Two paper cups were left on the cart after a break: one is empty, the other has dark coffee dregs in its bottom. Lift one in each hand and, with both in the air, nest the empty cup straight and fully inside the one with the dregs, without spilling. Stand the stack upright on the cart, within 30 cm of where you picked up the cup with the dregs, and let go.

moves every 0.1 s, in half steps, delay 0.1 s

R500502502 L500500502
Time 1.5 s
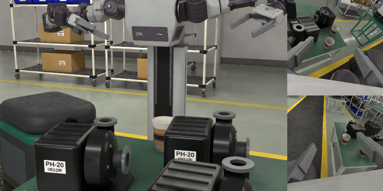C514 R455534672580527446460458419104e381530771 L588527603417542465453480586104e649496697

R500506494502502500500 L496504501
R502512478504506501500 L487510501499498498500
R502522451508514500500 L472522497499494496500
R503532422514522502500 L456534493498492493500
R506538404516526502500 L443544490498490491500
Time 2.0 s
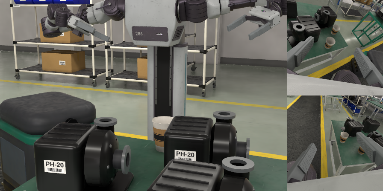C514 R456538662575531441453463420104e381539759 L583531602419544462450482585104e649497696

R507542392518530502500 L433552489499488489500
R507544390520532501500 L430554491499488489500
R507544390520534501500 L430554491499488489500
R506544394518534501500 L430554491499488489500
R504544394518534501500 L428554490499488489500
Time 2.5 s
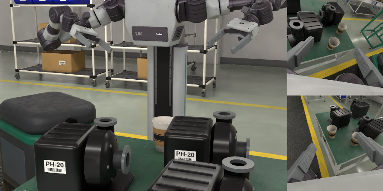C514 R458549633557542430432476430104e387549727 L565544598428551453440488579104e648500687

R504544394519534499500 L430554491499488487500
R505544392519534497500 L428554490499488487500
R504546394517536496500 L428554490501488490500
R502544393517536496500 L428554492501488490500
R504544396518536494500 L430554492501488488500
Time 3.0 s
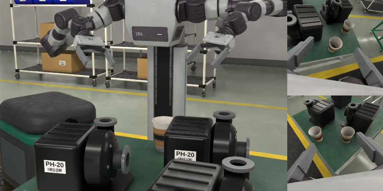C514 R459560605537553424414488450104e399551701 L546559595439558446431494572104e642509668

R504544396518536494500 L430552491501488488500
R503544398516536494500 L432550491501488490500
R504540404514534493500 L440546491502490492500
R503534422512528495500 L453536496502492492500
R501522449507520496500 L469522498
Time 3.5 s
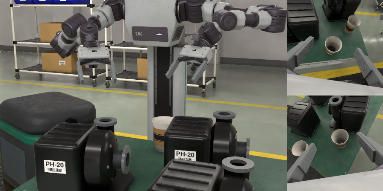C514 R461570579519563425403499475104e416548682 L530571592449563442424499565104e628522646

R499512473504514499500 L483512502
R498506491 L493506502500498498500
Le492494490
hold
hold
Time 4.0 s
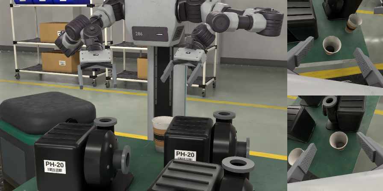C514 R461572575514564425402499481104e419547679 L528572592451564441423500564104e625523643

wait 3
R497502503 L499502504
hold
L499502504
R499500504
hold
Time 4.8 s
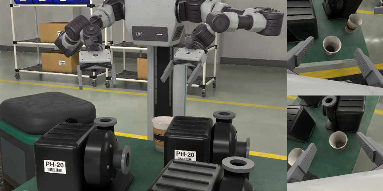C514 R461572576514564425402499481104e419547679 L528572593451564441423500564104e625523643

hold
R500502502 L500502502
R500510502e503510497 L500512502e499508498
R500526502e503526497 L500526502e499522498
R500542502e502538499 L500542502e499538498
R500552502e500542500 L500552502e500544500
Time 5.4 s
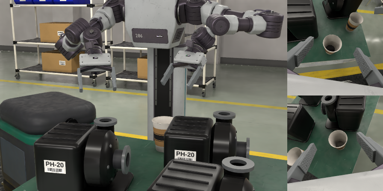C514 R461577575514564425402499481104e419552679 L528577593451564441423500564104e625528643

R499552504e500544500 L500552502e500546500
R497548503e500542500 L500548502e498544500
R498538501e501536496 L500540502e499538498
R500540502e501536496 L500540502e499540498
R500540502e501536496 L500542502e499540498
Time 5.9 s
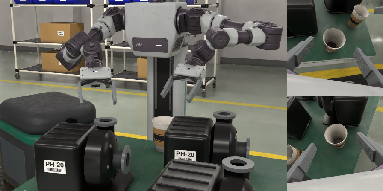C514 R460589576514564425402499481104e419564680 L528589593451564441423500564104e625539644

R500540502e501536496 L500542502e499538498
R500538502e501536496 L500538502e497538497
R500530502e502530492 L500530502e497536495
R500514502e502516492 L499516504
hold
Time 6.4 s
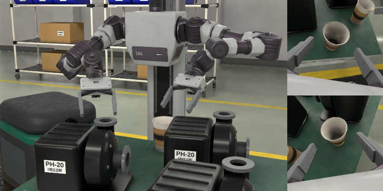C514 R461597576514564425402500481104e419573679 L528597593451564441423500564104e625548643

hold
L500502502
hold
hold
R500504498500500498500 L498506501497500503500
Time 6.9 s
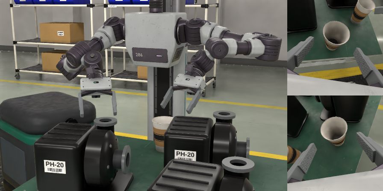C514 R461597576514564425402499481104e419573679 L528597593451564441423500564104e625548643

R502504492502500499500 L496512501493500504500
R504506484508500502500 L496524499487500509500
R506510475510500502500 L494532499484502514500
R506512467512502501500 L497538497479502519500
R507514465514502502500 L495540497476500521492
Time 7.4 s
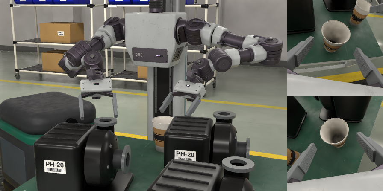C514 R462599570514570429402501481104e425568674 L527603592445553436424499565104e630554650

R506514467514502503500 L498544493474498520500e501568529
R506518468512502503500 L494546490472498522500
R505518472508502502500 L485546478475498518500
R504518476504500501500 L470544464478500515500
R502520482502500500500 L460534455487500509500
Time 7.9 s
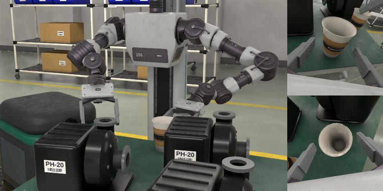C514 R464603562512576436402501482104e435559666 L523614587438529427423500564096e625573654

R502520484 L458526454495500505500
R502514490 L468514463
R500510494 L479510478
L488504491
hold
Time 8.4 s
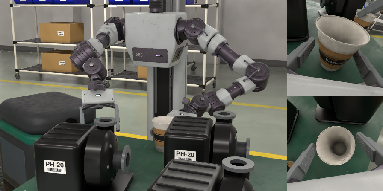C514 R464607558512576436402501482104e439557664 L516618578438526426423500564096e618580651

hold
hold
R499502504500500500478 L500502502498500500479
hold
hold
hold
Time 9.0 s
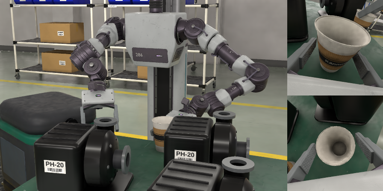C514 R464607558512576436402500482089e439558664 L516618578438526426423501564082e618580651

hold
hold
R501494502 L500496502
R501482502 L500490502
R499460504500498500500 L497478503500504500500
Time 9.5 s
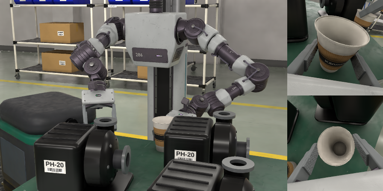C514 R464605558512576437402501482083e439557664 L516618578438526426423500564076e618580650

R499436504 L488466505500510500500
R499412504500498500500 L473462508500514500500
R501402504500496500500 L453472513500520500500
R504398509500496500500 L438484517500524500500
R512400518500496500500 L431494520500526500500
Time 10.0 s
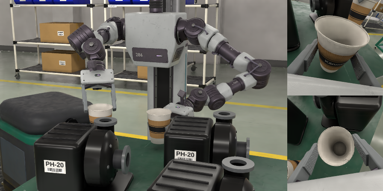C514 R464584559513576437402500480083e439543662 L507610580428526435433500574076e617576647

R527412532500496500500 L429498519500526500500
R543426550500494500500 L429498519500526500500e465498468
R556448564500494500500 L433498518500524500500
R564472572500494500500e491494502 L442498516500522500500
R569490577e484484504 L453500513500518500500
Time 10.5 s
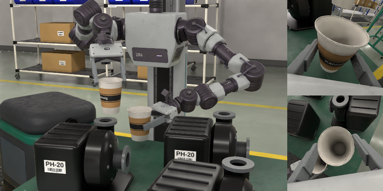C514 R476567571516576437403500475082e437538662 L490610585416526453451500587076e608577640

R567500577502496499500e482470506 L469500509500510500500
R556506566502496499500e484466506 L483500508500506500500
R540506547e491466504 L493500504
R521506530e495478503
R511506515502498499500e502488499
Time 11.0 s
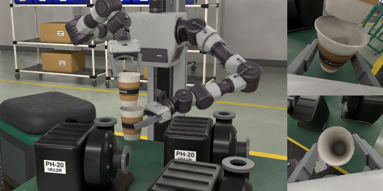C514 R488566584517576437404500474082e433532664 L486609586413525457456500590076e605578639

hold
hold
R499502504500498500500
hold
hold
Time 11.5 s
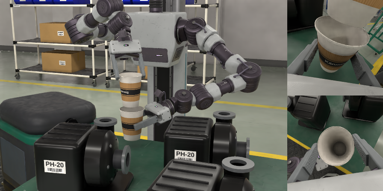C514 R489567585518576438404500472082e433532664 L486610586413525457456500590076e605577639

R501510502 L500494502
R503522503e498498501 L500488502
R505538505e493502502 L500480502
R505548505e494504500 L500478502
R503554505e488510505 L498478501
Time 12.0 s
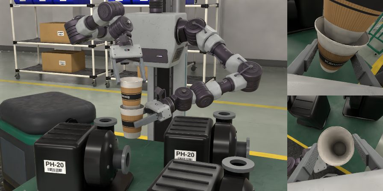C514 R490574585518576438404500472082e432533664 L486606586413525457456500590076e606576638

R499558504e489514501 L498482501
R499552504e492516500
R500542502500498500500
R500526502500488500500
R499516504500478500500
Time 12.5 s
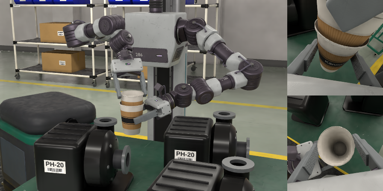C514 R490585585520576439405500469083e429537665 L486604586413526457456500590076e607575638

R501512504500468500500
R503510505500464500500 L500498502
R503510505500464500500
R503508505500468500500
hold
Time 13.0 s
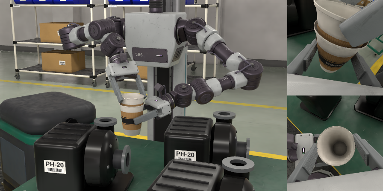C514 R491587585536576447417500444084e424540668 L486604586413526457456500590077e607575638

R499502504500492498500
hold
R499502504500500500500
hold
hold
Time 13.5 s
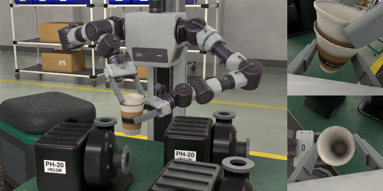C514 R491587585538576448419501441083e424540668 L486604586413525458456500590077e607575638

R499502504500500500521
hold
hold
hold
hold
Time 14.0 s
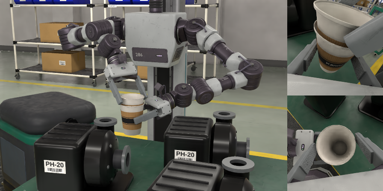C514 R491587586538576448419501441104e424540668 L486604586413525457456500590077e607575638

hold
R497494505 L499508504
R493488511 L499518504
R484474521 L500532502
R477456535 L500542502
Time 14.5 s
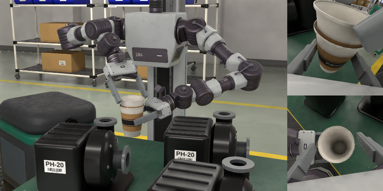C514 R489585587538576448419501441104e422539669 L486607586413526457456500590077e606576638

R462448550 L500546502
R452452566 L500546502
R446462573 L500536502
R449476572e438474550 L499526504
R458488560e449472545 L500514502
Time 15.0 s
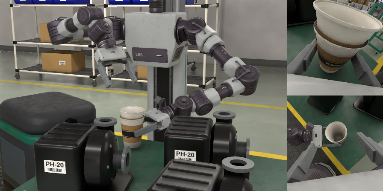C514 R478574603538576447419500442104e407533679 L486617586413525457456500590077e604581640

R471496540 L500506502
R484500523
R493502511
hold
hold
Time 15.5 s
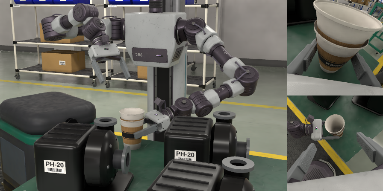C514 R474573608538576448419501441104e402531684 L486618586413525457456500590077e604582640

L500502500500500498527
hold
hold
L500500502
hold
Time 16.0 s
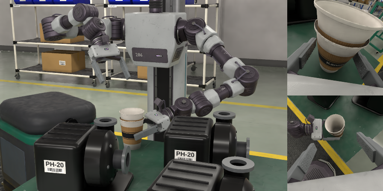C514 R474573608538576448419501441104e403531684 L486618586413526457456500590100e604582640

hold
L501500502
L509498506
L519494513
L540488522
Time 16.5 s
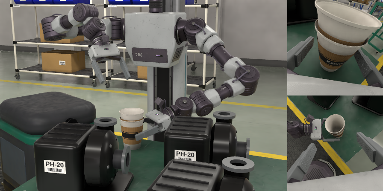C514 R474573608538576448419501441104e403531684 L488617587413526457456500590104e606581641

L560482532
L575474538
L578466541
L575464540
L563466535
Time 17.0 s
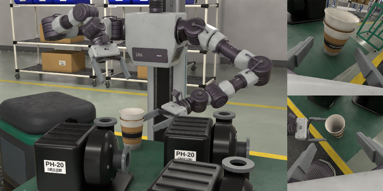C514 R474573608538576448419501441104e403531684 L506610595414526457456500590104e623570649

L545474526
L527484517
hold
L501498502
L500502502
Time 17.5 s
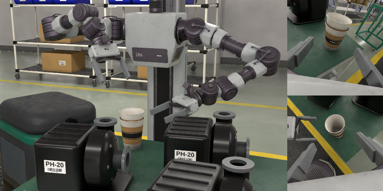C514 R474573608538576448419501441104e403531684 L513606599413526457456500590104e628564652

hold
hold
hold
hold
hold
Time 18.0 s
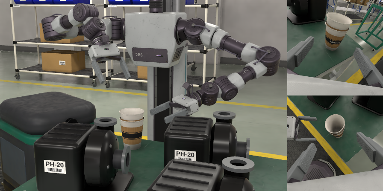C514 R474573608538576448419501441104e403531684 L513606599413526457456500590104e629564652

hold
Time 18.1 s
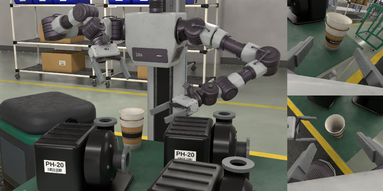C514 R474573608538576448419501441104e403531684 L513606599413526457456500590104e629564652

hold
hold
hold
hold
hold
hold
L500500502
done
